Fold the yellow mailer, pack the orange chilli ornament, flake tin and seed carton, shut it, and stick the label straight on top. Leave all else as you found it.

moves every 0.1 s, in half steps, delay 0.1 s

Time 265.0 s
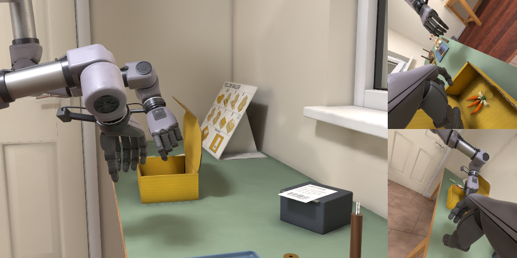C509 R459560482501599515509485599035t515522624i523572625m505572625r487572622l466573609e380514450 L481570558531595505485500599031t515485610i524421611m505457574r489460566l473462559e388515563

hold
hold
L502500499
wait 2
L502500499
hold
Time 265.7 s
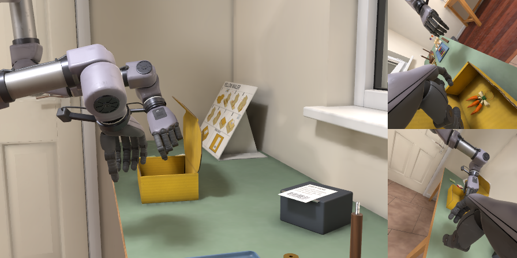C509 R459560482501599515509485599035t515522624i523572625m505572625r487572622l466573609e380514450 L481570558531595504485500599031t515485610i524421611m505457574r489460566l473462559e389515563

hold
hold
Lt500502503i500497505m500500505
Lt500508510i501489512m500495522
Lt500519513i502479513m500472544
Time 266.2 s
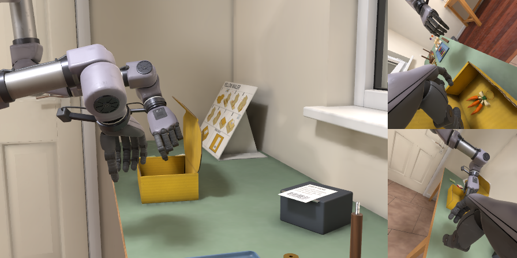C509 R459560482501599515509485599035t515522624i523572625m505572625r487572622l466573609e380514450 L481570558531595504485500599033t515486612i524419614m505457577r489460566l473462559e389515563

Lt500522510i502481508m500448544
Lt500518503i501486501m500447528
Lm500462508
Lt500504499m500481500
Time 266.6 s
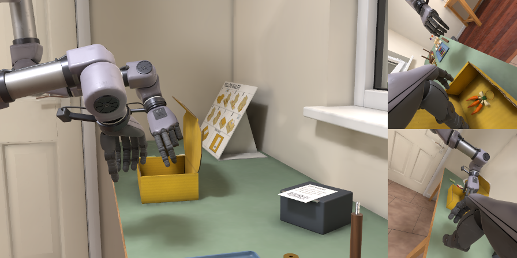C509 R459560482501599515509485599035t515522624i523572625m505572625r487572622l466573609e380514450 L481570558531595504485500599093t515509624i526396625m505406626r489460566l473462559e389515563

hold
Li500499500m500497500
hold
hold
hold
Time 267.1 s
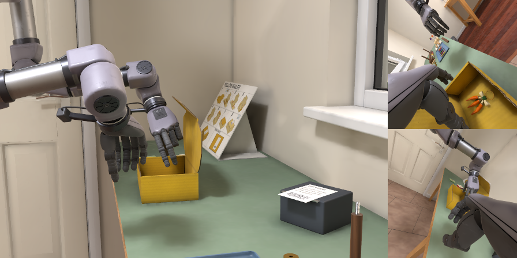C509 R459560482501599515509485599035t515522624i523572625m505572625r487572622l466573609e380514450 L481570558531595504485500599096t515512623i526394624m505394625r489460566l473462559e389515563

L483494541499490503500t500498500i499505501m500502500
L465488582498482504500t500495501i499509501m500505500
L455488604498480504500t500492501m500508500
L455488604498480504500t500491501i499506500m500510500
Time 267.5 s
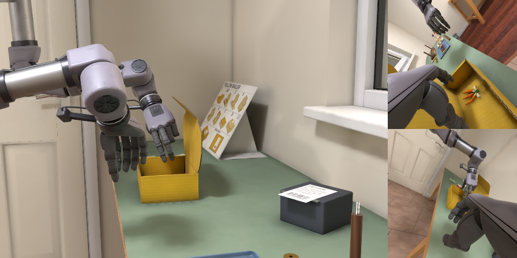C509 R459560482501599515509485598035t515522624i523572625m505572625r487572622l466573609e380514450 L477569569529596506477501597095t515509624i525401625m505397625r489460566l473462559e385516570

L458486598498480504500i500505500m500505500
L456486601498480504500t500495500m500505500
L457486603499478505500t500497500m500502500
L457488603497478507500t500492501i500504501m500505500r500499498l500500498
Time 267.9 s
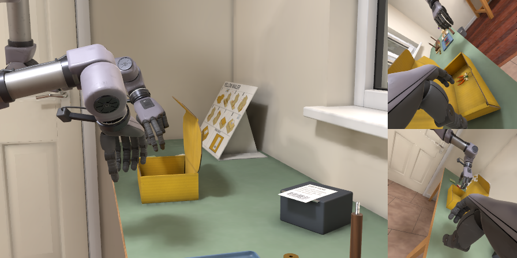C509 R459560482501599515509485598035t515522624i523572625m505572625r487572622l466573609e380514450 L468566589525597508463501593079t515500624i525407625m505405625r489460566l473462559e373513593

L457488603496480505500t500499500i500501500m500502500r500500501l500500501
L461488594498482504500m500501500r500500501l500500501
L474492562499488503500i500498500l500500501
hold
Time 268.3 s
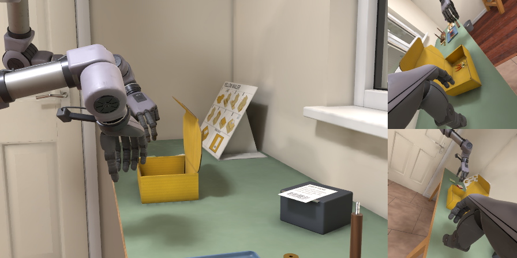C509 R459560483501599515509485598035t515522624i523572625m505572625r487572622l466573609e380514450 L460563610520598510450501587075t515498624i525408625m505408625r489460566l473462560e362501619

hold
hold
B501502499
B505509494
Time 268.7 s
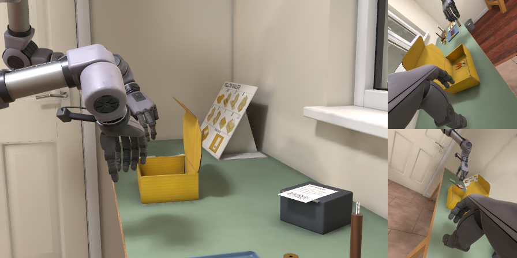C509 R459560482501599515509485599035t515522624i523572625m505572625r487572622l466573609e380514450 L459563610520598510450501586076t515499624i525407626m505407625r489460566l473462559e361499622

B511521485
B517532478
B517533477
L501498502 B512523484
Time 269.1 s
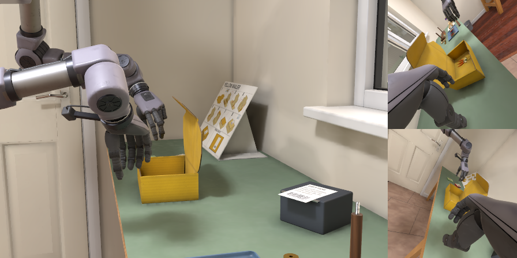C509 R462560488502599515513485598035t515522624i523572625m505572625r487572622l466573609e381514457 L468563616520598509454501589076t515499624i525407626m505407625r489460566l473462559e368499630

hold
hold
hold
hold
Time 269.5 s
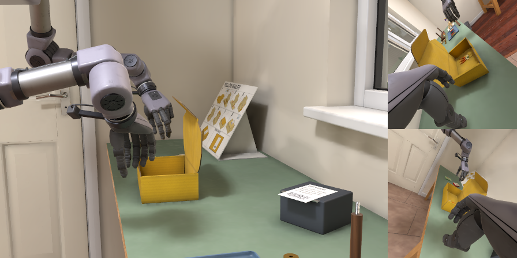C509 R463560491502599514515485598035t515522624i523572625m505572625r487572622l466573609e382514464 L471563618520598508455501590076t515499624i525407626m505407625r489460566l473462559e375499636

hold
hold
L517516536499490503500
L536532574498482504500
L547538593498476504500
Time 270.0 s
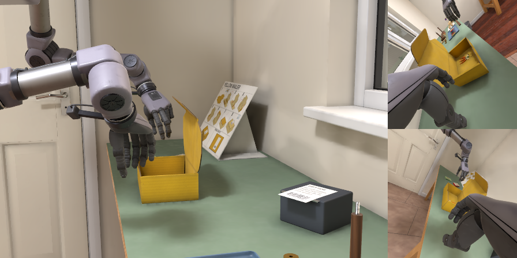C509 R463560490502599514515485598035t515522624i523572625m505572625r487572622l466573609e382514463 L472564620519598509453501588076t515499624i525407626m505407625r489460566l473462559e375499637

L546538591498476504500
L542538589499476505500
L544538592499476505500
L545538594499476505500
